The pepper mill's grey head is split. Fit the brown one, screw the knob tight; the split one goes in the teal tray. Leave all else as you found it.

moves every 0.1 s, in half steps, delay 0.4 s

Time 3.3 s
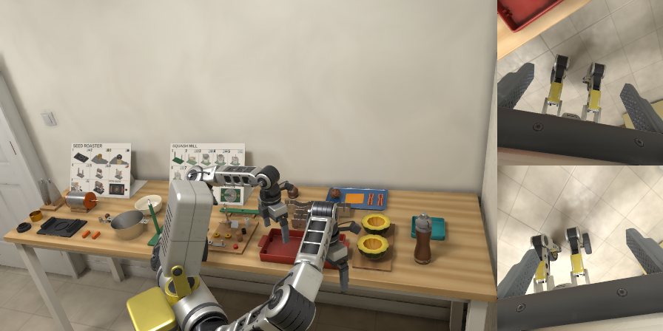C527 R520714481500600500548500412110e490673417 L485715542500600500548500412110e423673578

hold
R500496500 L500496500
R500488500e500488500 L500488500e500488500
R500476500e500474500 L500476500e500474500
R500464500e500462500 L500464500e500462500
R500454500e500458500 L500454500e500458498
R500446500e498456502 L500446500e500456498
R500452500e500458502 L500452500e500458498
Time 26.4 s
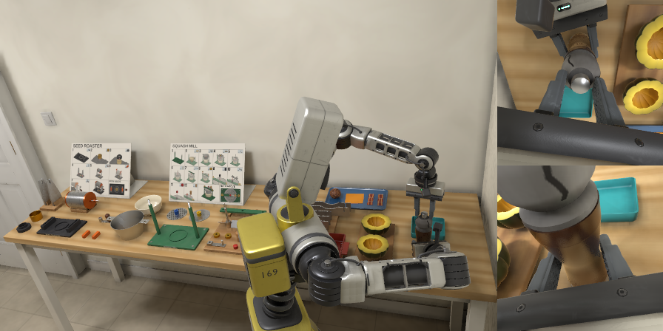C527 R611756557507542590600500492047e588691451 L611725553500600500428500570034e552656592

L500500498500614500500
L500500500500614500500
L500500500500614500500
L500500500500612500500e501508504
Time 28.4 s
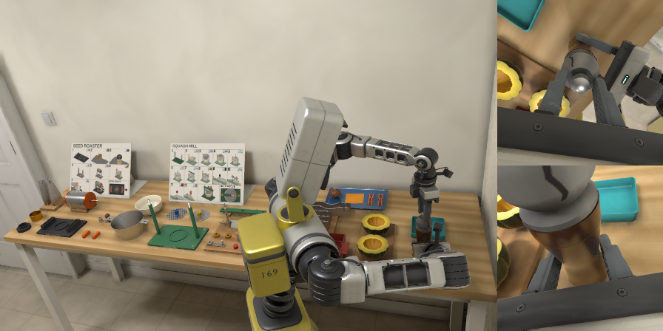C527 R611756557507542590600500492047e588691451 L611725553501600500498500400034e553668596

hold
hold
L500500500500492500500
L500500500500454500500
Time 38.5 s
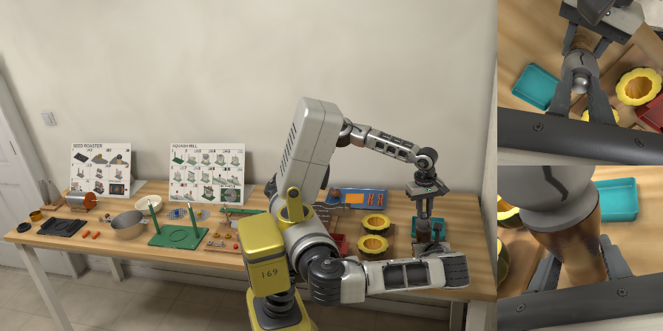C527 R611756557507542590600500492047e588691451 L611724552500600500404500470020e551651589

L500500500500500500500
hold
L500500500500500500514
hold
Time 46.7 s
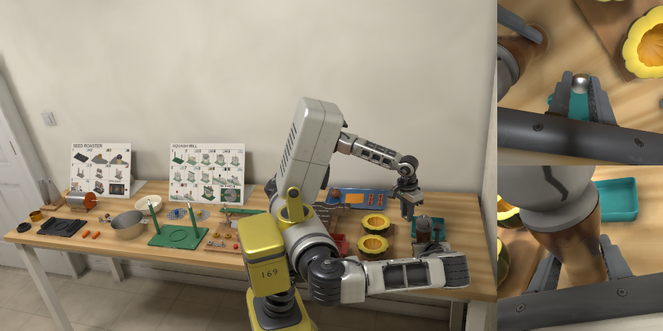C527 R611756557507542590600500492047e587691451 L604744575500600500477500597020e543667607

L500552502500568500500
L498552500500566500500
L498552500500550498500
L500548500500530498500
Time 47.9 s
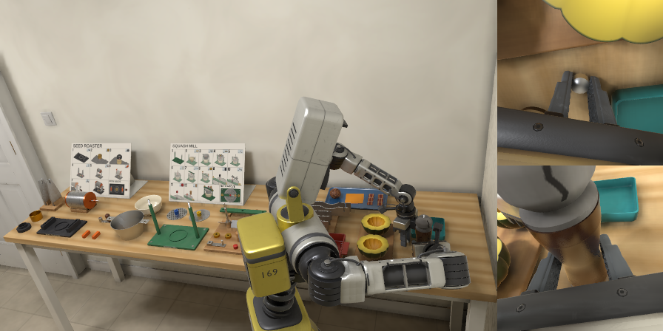C527 R611756557507542590600500492047e587691451 L603771576501600500567500575020e546682606

L500502500500500500500
hold
L498476500502502502500
L500434500507504505500e500458498
L502404491512510508500e509442486
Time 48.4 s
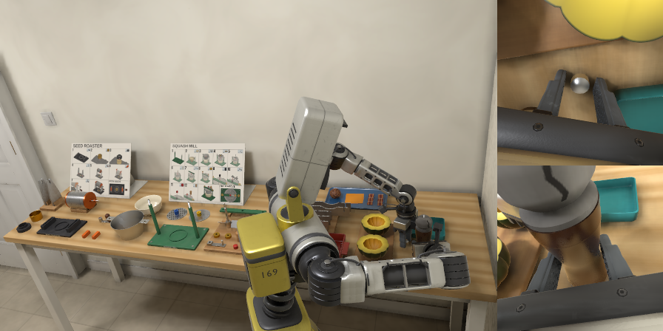C527 R611756557507543590600500492047e588691451 L603772576500600500567500575044e547682605

L504394481517516515500
L508396468522520518531
L512398459524520520500
L515404452524520520500
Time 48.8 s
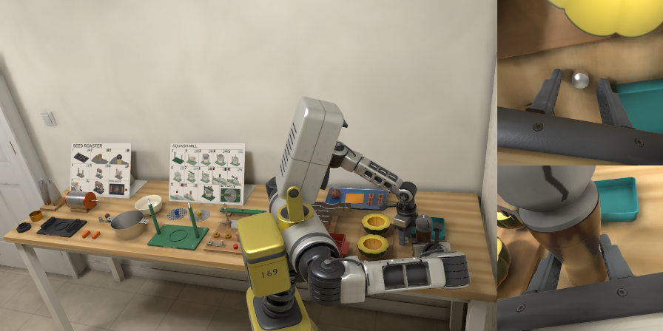C527 R611756557507542590600500492047e588691451 L603763576498600503568499573044e547675605

L518406446522520518500
L521412441522520518500
L522418437524520520500
L518458446519516515500
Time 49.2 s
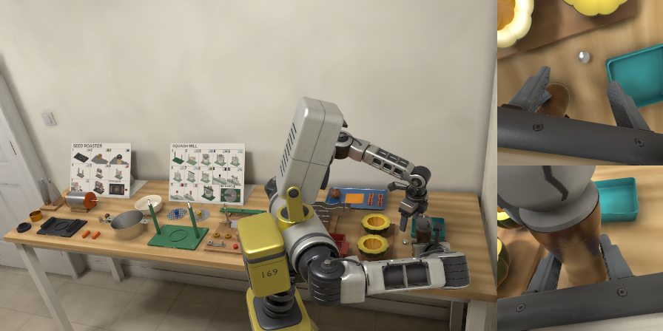C527 R611756557507542590600500492047e587691451 L605740569487597520578498562075e555665592

L509524472509508506500
L503564495
L500562502
L500538500500500500500
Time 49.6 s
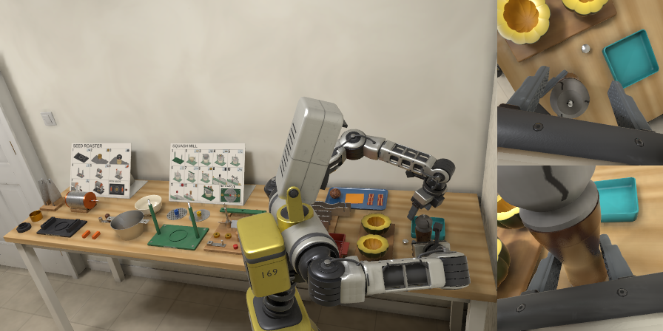C527 R611756557507542590600500492047e587691451 L609722556479590539587499549075e562661572

L500516500
L500504500
hold
L500500500500500500460
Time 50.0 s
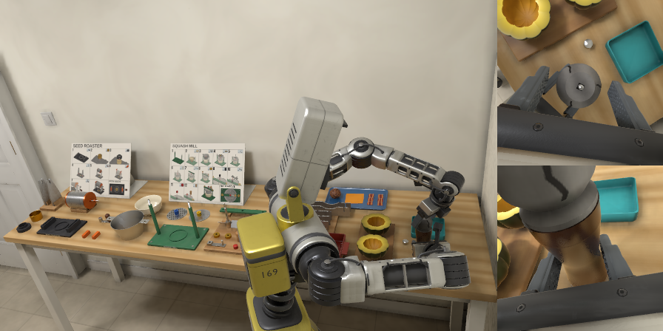C527 R611756557507542590600500492047e588691451 L610733554478588541588500548075e564667570

L500500500500500500460
L500500500500500500460
L500500500500500500490
L500500500500500500490
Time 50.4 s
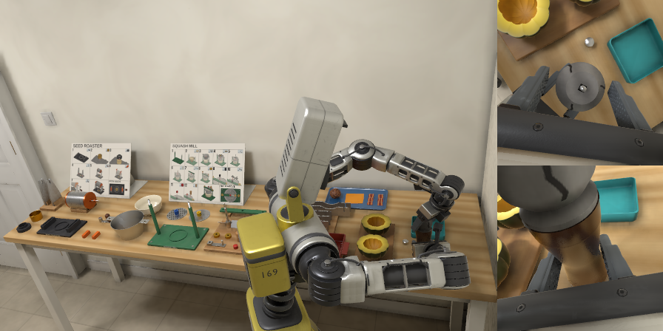C527 R611756557507542590600500492047e587691451 L610734554478588541588500548074e564667570

L500500500500500500490
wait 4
L500470500
L500436500
L500410500e487450496
L502404508500504500500
L516424538500528500500
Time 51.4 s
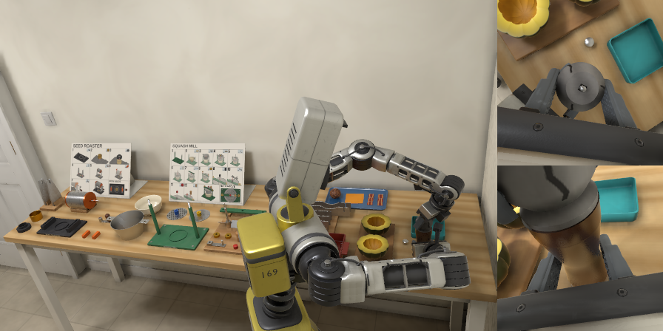C527 R611756557507542590600500492047e587691451 L610734554478588541588500548052e564666570

L530456570500554500500
L538488588500566500500
L540506592500568500500
L542524590502568500500
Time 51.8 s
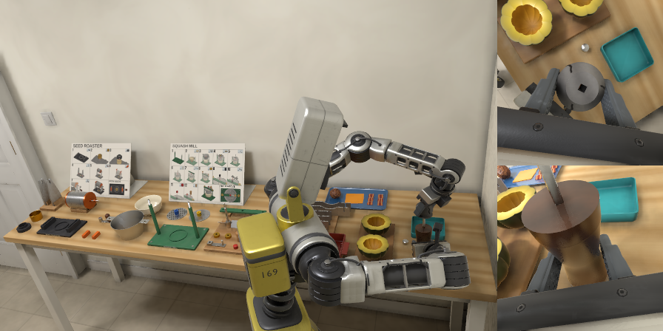C527 R611756557507542590600500492047e587691451 L611715555480589542590499544052e561656572

L541538584502568500500
L535554575500568500500
L531566565500568500500
L526576552500568500500
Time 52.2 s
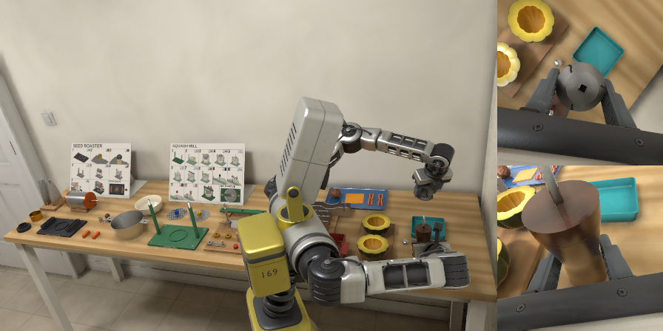C527 R611756557507542590600500492047e588691451 L619713574501589546600500498052e555655585

L524586538500568500500e475538548
L519592527500568500500e479540539
L514592518500568500500
L510592508500566500500
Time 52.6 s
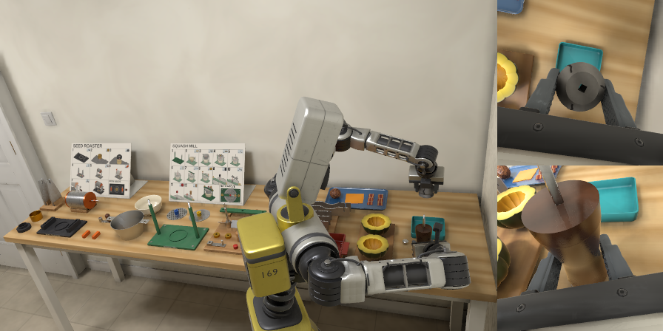C527 R611756557507543590600500492047e588691451 L626725589524588540586500450052e549662599

L506584501500558498500
L504550499500536498500
hold
L500498498
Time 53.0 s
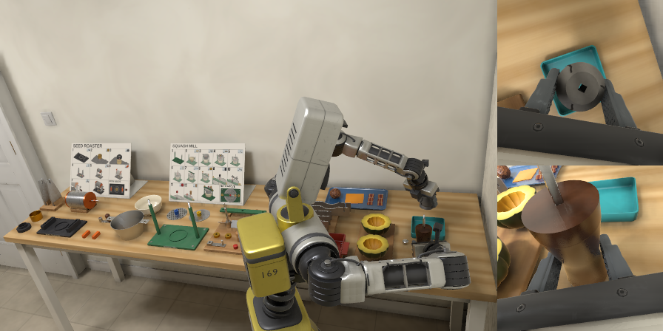C527 R611756557507542590600500492047e588691451 L630745594540588524551500414052e545672606

hold
L500504500
L503528495
L504552489
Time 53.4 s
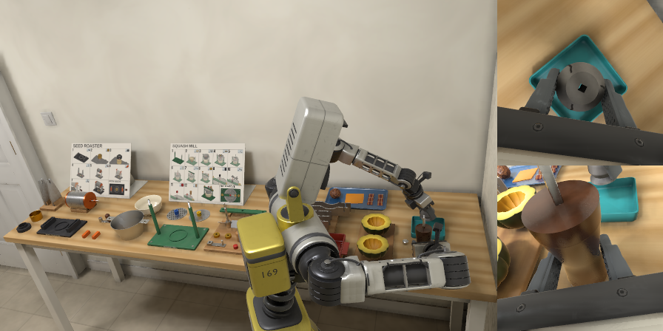C527 R611756557507542590600500492047e588691451 L631754594545588514531499405052e544676608

L502556491
L502546498
L500534500
L500524500
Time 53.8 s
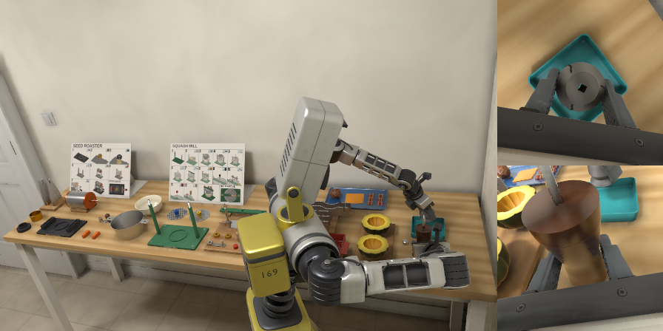C527 R611756557507542590600500492047e588691451 L631758594545588514532499405052e546678606

hold
L498504500
L498502500
hold
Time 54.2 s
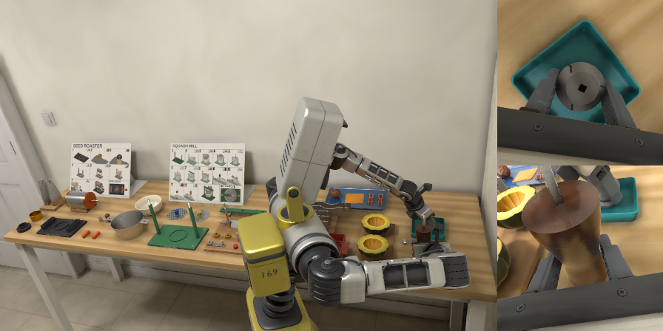C527 R611756557507542590600500492047e588691451 L631767593545588514532499405052e548683605

L500502500500500500514
hold
hold
hold
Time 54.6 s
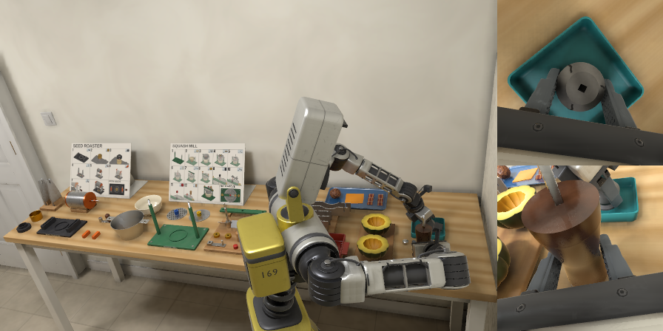C527 R611756557507542590600500492047e588691451 L631768593545588515531500405052e548683605

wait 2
L498494500
L495460505500496500500
L488426512498488500500
L460430534496472501500e458464537
L430458559496456501514e440480548
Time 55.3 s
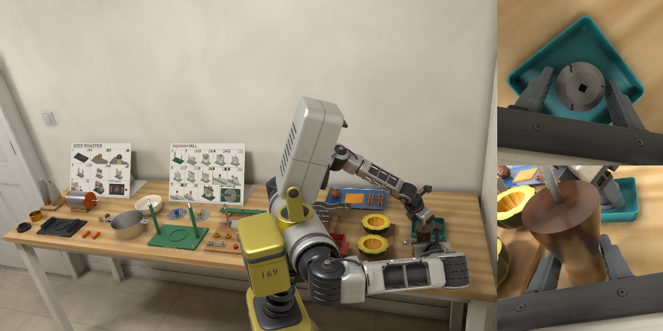C527 R611756557507542590600500492047e588691451 L631768593545588515531500405066e547683605

L414478572494448499500
L413484574494446499500
L411490575494446501500
L411492575494446501500
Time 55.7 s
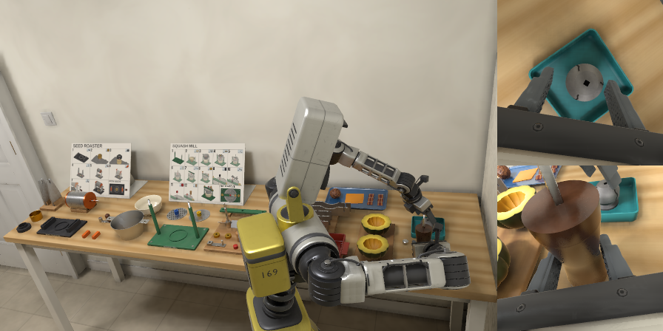C527 R611756557507542590600500492047e588691451 L625756598542588519545498411066e539676612

L410494573494446501500
L412494570494446499500
L410496571494446499500
L410496573494446501500
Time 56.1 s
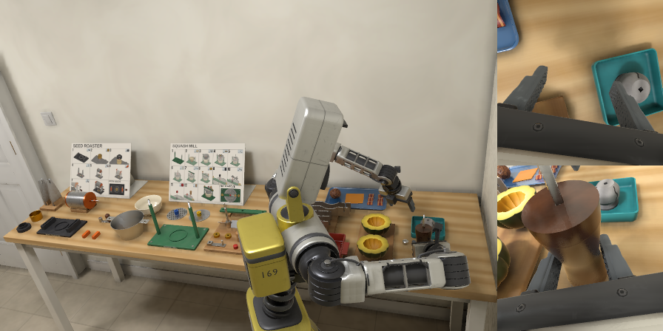C527 R611756557507542590600500492047e588691451 L606753614533589530576494435080e524675621

L410496573494448501500
L410498571494448501500
L409498569494446501500
L409498569494446499500
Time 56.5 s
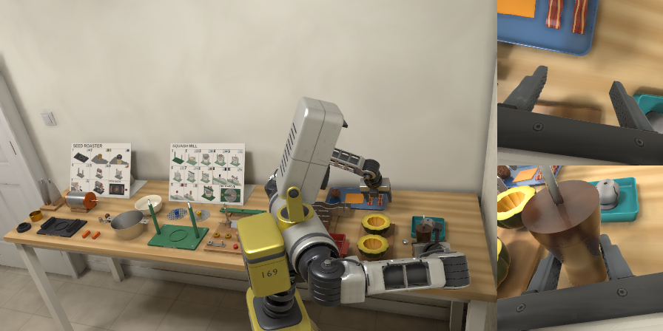C527 R611756557507542590600500492047e588691451 L587751630519591537595491471080e509677626

L411500568494448499500
L409500569494448501500
L409500569494446501500
L411502566494446501500
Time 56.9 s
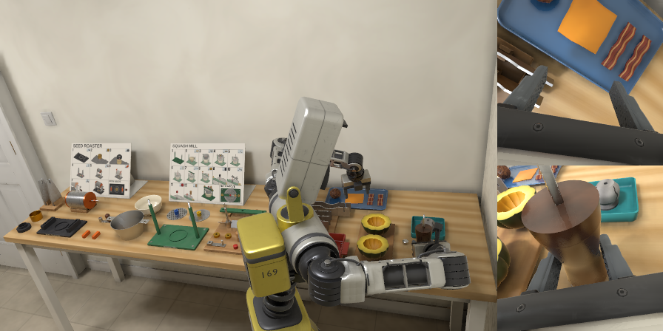C527 R611756557507542590600500492047e588691451 L568751645504593537599491511080e494681628

L411502566494448501500
L411502566494448499500
L411502566496446499500
L413504566496446501500
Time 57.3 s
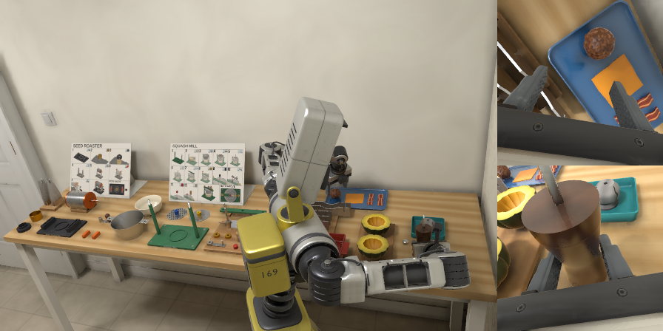C527 R611756557507542590600500492047e587691451 L548751660491595531587492549080e484684627

L415506566494448501500
L415508564494448501500
L420512558494452501500
L433514552496458501500
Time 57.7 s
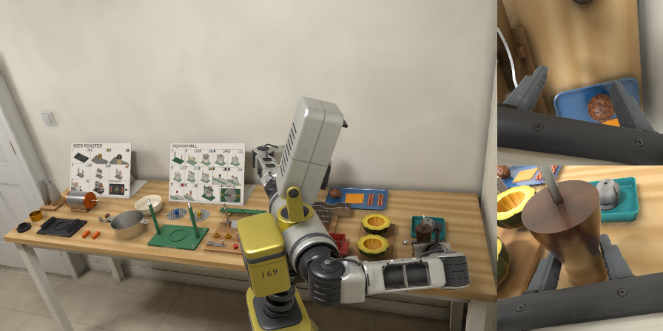C527 R611756557507542590600500492047e587691451 L529751674481596521561495579080e479685627

L459510532498474500500
hold
hold
L500498500502500500500
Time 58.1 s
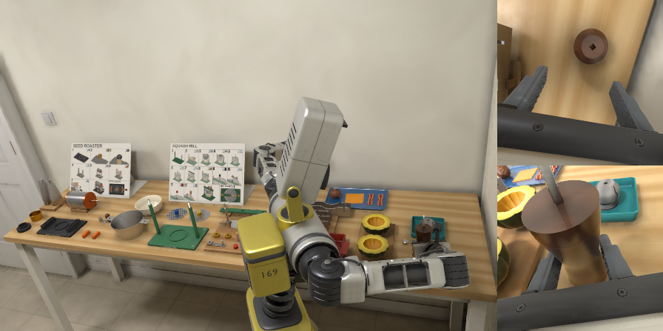C527 R611756557507543590600500492047e588691451 L512753687475596507528500596080e484684627

hold
L500500500
L498504502500502500500
L489516504500516500500
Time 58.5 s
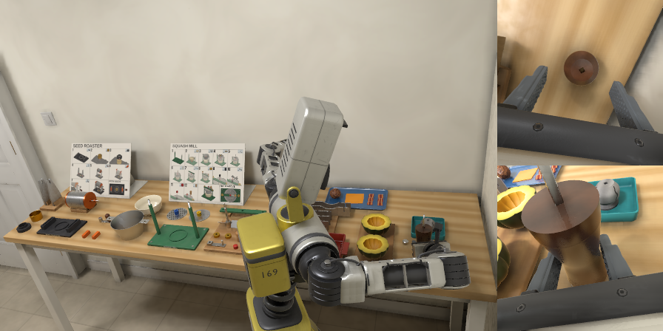C527 R611756557507542590600500492047e588691451 L508754690474596505520500598080e485684628

L481528508500530500500
L483544505500530500500
L493556503500522500500
L498554502
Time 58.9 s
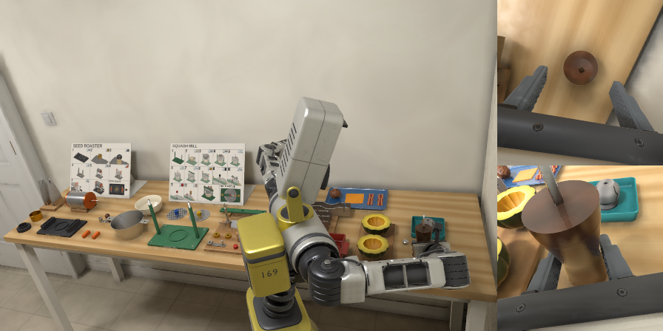C527 R611756557507542590600500492047e588691451 L508755690475597506522500598080e484684628

L500542502
L500524500
hold
hold
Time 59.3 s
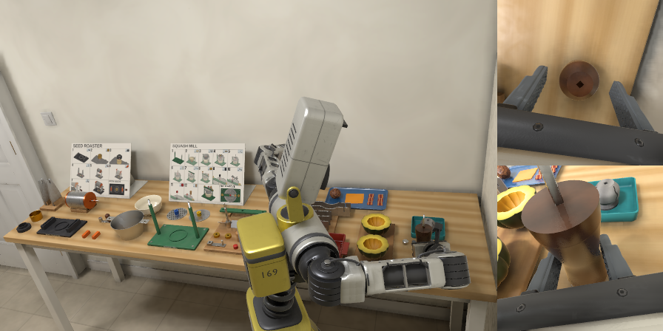C527 R611756557507543590600500492047e588691451 L505765691476596510540500592080e486685628

L502500500500500498460
L500500500500500500460
L500500500500500500460
L500500500500500500490
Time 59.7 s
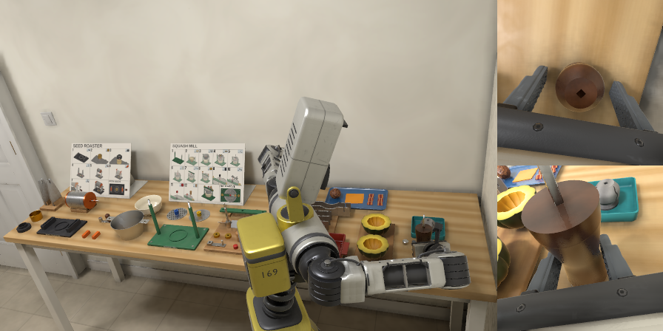C527 R611756557507542590600500492047e588691451 L505769691476596511540500592080e487686628

L500500500500500500490
L500500500500500500490
hold
hold
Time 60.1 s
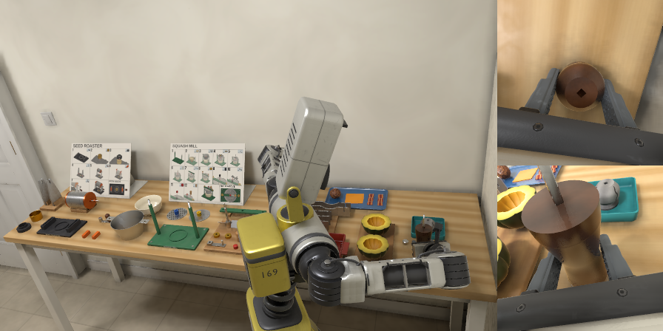C527 R611756557507542590600500492047e588691451 L505769691476597510540500592052e487686628

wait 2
L503458495500498500500
L509420486500494500500
L527414462500486500500
L545430438498480500500
L556442424500478500500
L559452417500478502500
L563460414498478502500
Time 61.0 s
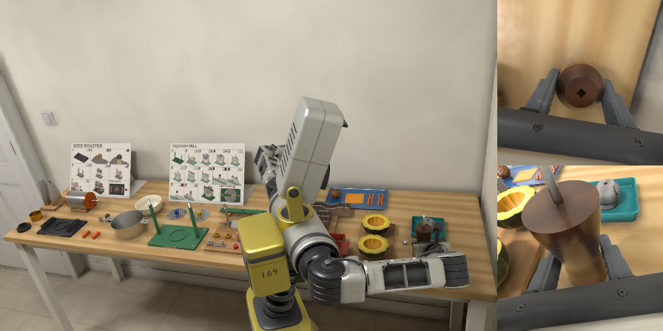C527 R611756557507542590600500492047e587691451 L507759689476597510537500593052e479685627

L564464412498478500500
L564468412498478500500
L564470412498478500500
L566470412498478500500
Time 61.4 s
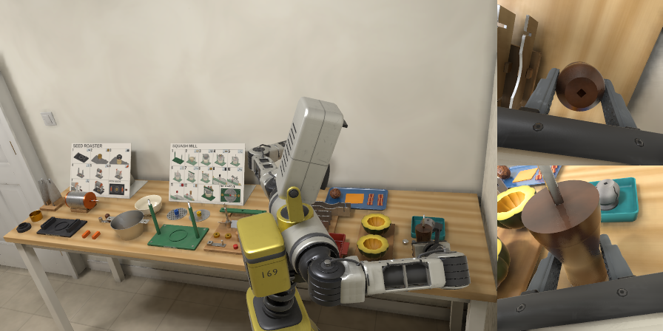C527 R611756557507542590600500492047e587691451 L519747673475596507522499598052e476684626

L566472412500478500500
L566474412500478500500
L564474412498478500500
L564474412498478498500
